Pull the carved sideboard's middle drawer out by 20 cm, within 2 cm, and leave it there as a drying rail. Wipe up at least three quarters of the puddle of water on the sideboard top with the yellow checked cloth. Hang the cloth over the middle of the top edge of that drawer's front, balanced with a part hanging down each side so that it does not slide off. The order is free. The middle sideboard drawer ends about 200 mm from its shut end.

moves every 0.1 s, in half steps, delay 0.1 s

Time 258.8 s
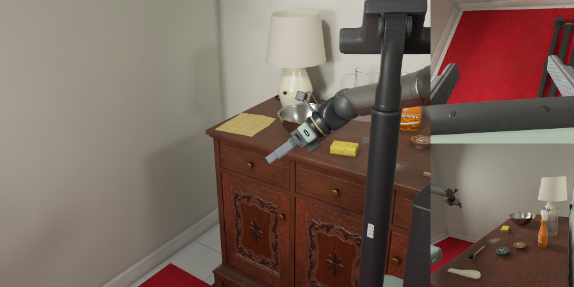C524 R528635523420560504530534589110e617572446

hold
B500501500
B500505500
B500511500
B500517500
B500523500
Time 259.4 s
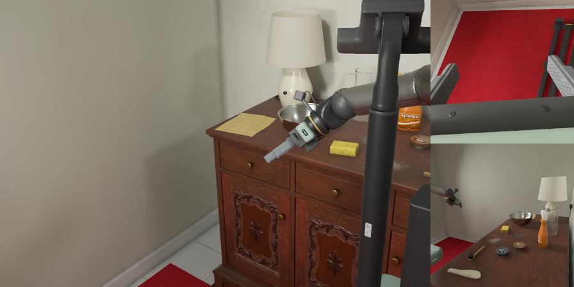C524 R525635526420560504530534589110e614572449

B500528500
B500533500
B500537500
B500542500
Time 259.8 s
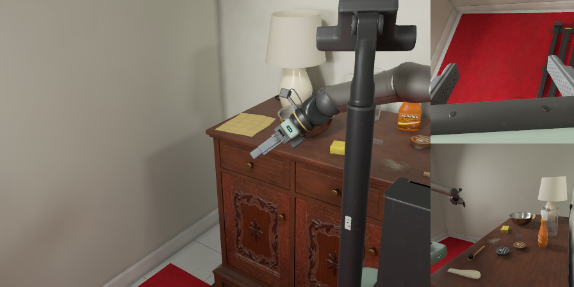C524 R516635534420560504530534589110e603572458

B500547500
B500551500
B500554500
B500558500
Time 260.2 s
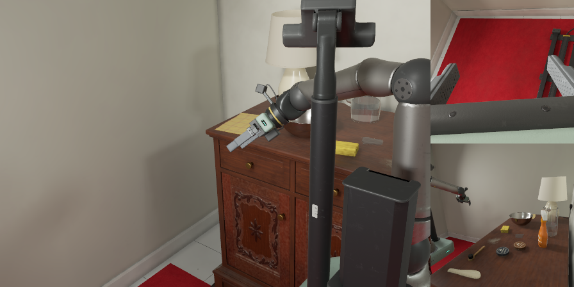C524 R500635548420560504530534589110e586572473

B500561500
B500564500
B500567500
B500569499
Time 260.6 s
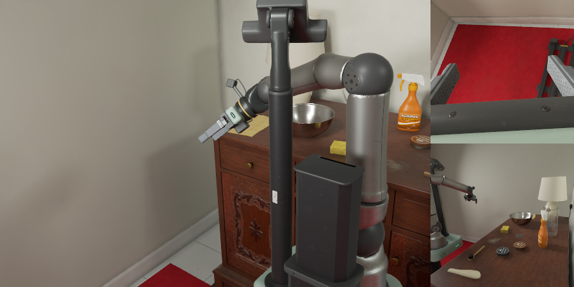C524 R479635566420560504530534589110e565572491

B500570499
B500571500
B500573500
B500573500
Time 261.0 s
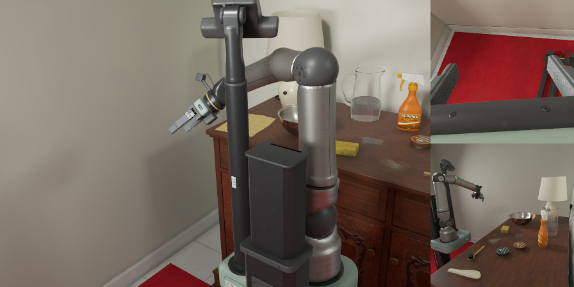C524 R456635587420560504530534589110e542572512

B500573500
B500572500
B499572500
B499571500
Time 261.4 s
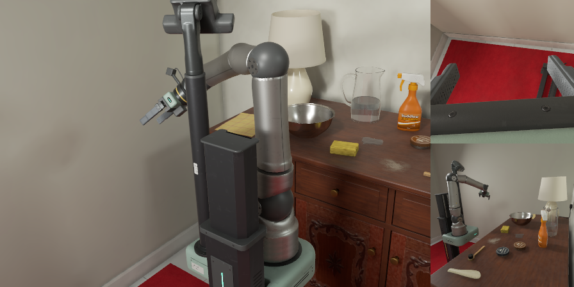C524 R431635608420560504530534589110e517572533

B500569500
B500567500
B500564500
B500561500
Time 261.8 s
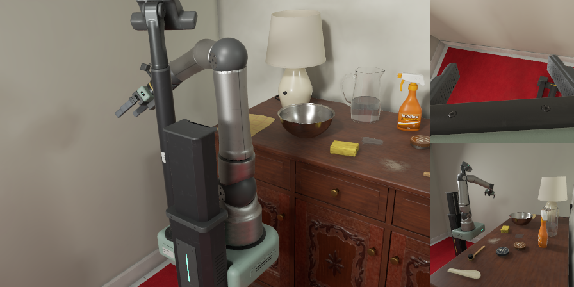C524 R409635628420560504530534589110e495572553

B500558500
B500555500
B500551500
B500547500
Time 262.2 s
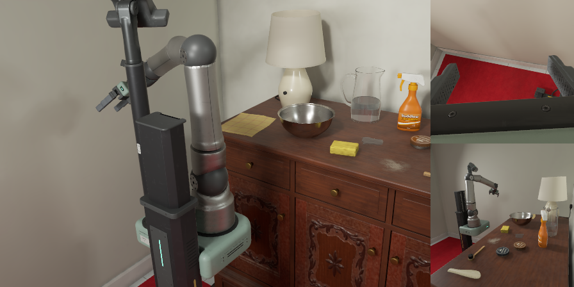C524 R388635647420560504530534589110e477572570

B500542500
B500538499
B500533499
B500528500
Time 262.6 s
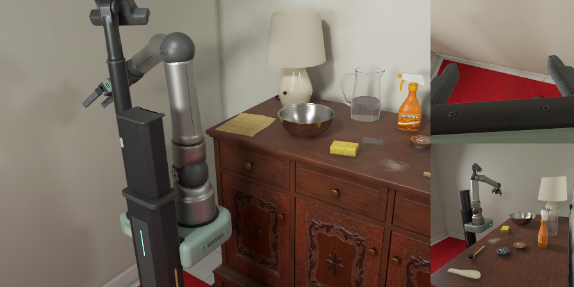C524 R375635658420560504530534589110e464572581

B500522501
B500517500
B500511500
B500506500
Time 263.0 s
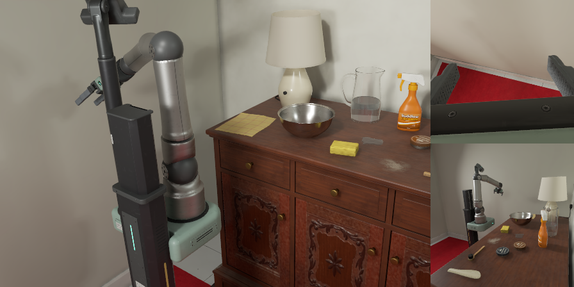C524 R369635664420560504530534589110e458572586

hold
hold
hold
hold
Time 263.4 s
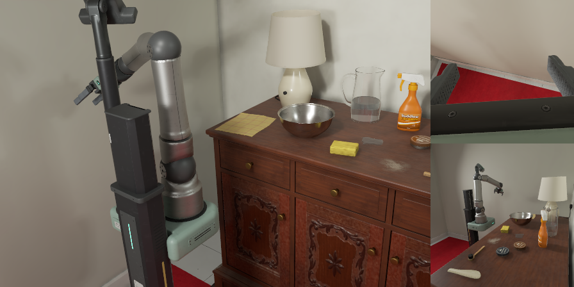C524 R369635664420560504530534589110e458572586

R505502504501500498500
R511502509504500498500
R520504517507500498500
R529508522508502496500
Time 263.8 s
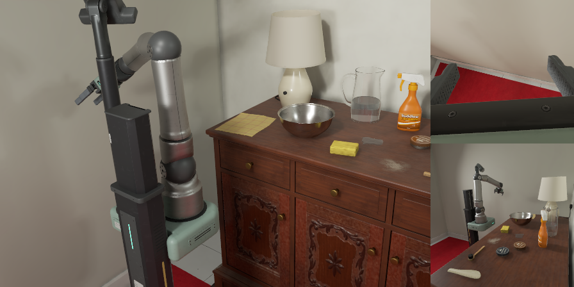C524 R371636666421561506530531590110e458572586

R536510528511502493500
R545510533512502492500
R553512537515502492500
R563514540518502489500
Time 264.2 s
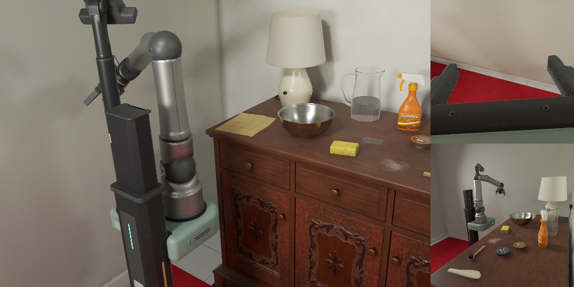C524 R379638672424564511533523592110e458572586

R572516542519502487500
R580518542519502484500e495500493
R588518541520502483500e494500492
R598520542521500481500e497500495
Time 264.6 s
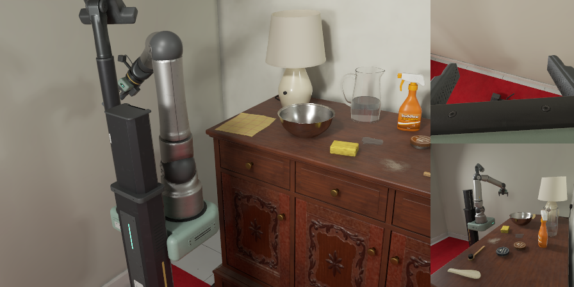C524 R396641681431569522536506593110e458572585

R607520538521500478500e498500496
R613520533519500474500e500500494
R620522528518500473500e500500494
R627524521518500473500e497500495
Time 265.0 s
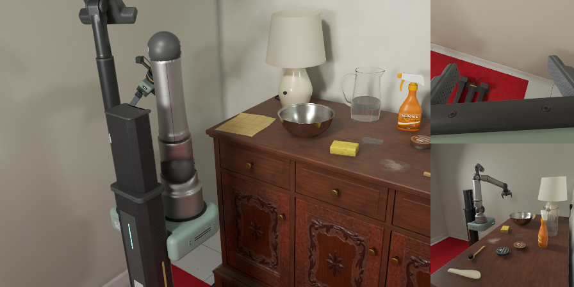C524 R423646690445576534534483592110e458572584

R633522513516498472500e495500493
R637520506514498468500e494500495
R636522497510498467500e494500495
R638522486507496467500e493500496
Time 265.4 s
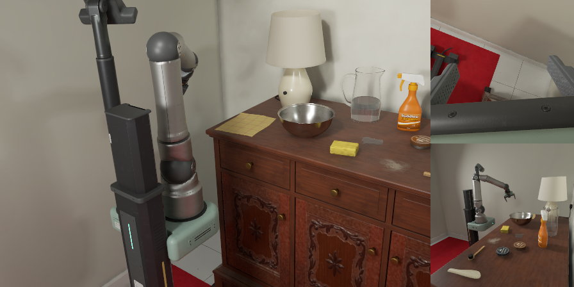C524 R449651691460582542527467590110e457572583

R639520476507496467500e493500496
R636520466504496467500e491500495
R631518457500494466500e491500498
R628518448496494468500e490500499
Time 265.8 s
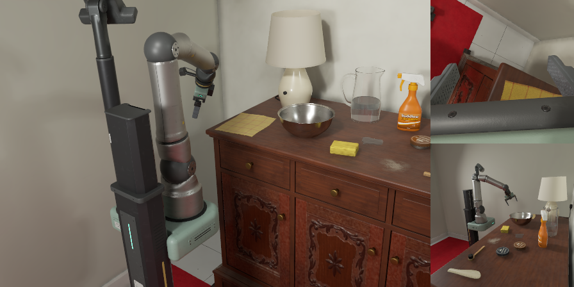C524 R480655685480587544515458590110e455572582

R621516440495494469500e489500501
R614516434493494471500e489500501
R606514427491494471500e490500502
R599514424488494474500e490500502
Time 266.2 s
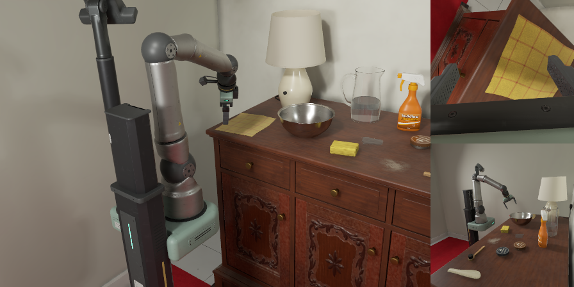C524 R506659671498592540500460592110e453572583

R589512420487494476500e492502504
R580510418486492480500e490500505
R571508419484492481500e492500506
R563510422486494483500e492500506
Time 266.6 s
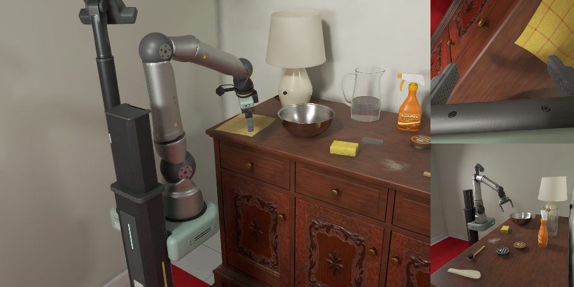C524 R525661653511594531489470595110e452572584

R553508425486494486500e492500506
R547506427485494487500e495500506
R540506431485496490500e495500506
R532504438487496491500e495500506
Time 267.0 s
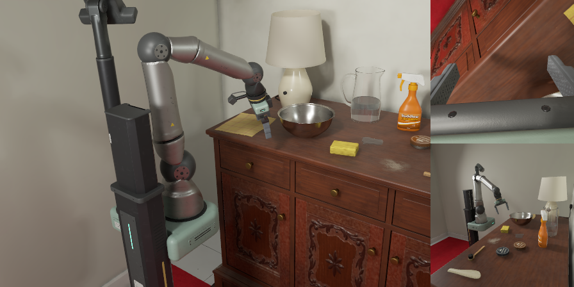C524 R536663637520596522482482597110e450572585

R525504445488496492500e496500505
R520504452490496494500e496500505
R515502460491498495500e499500504
R512500468493498496500e499500504
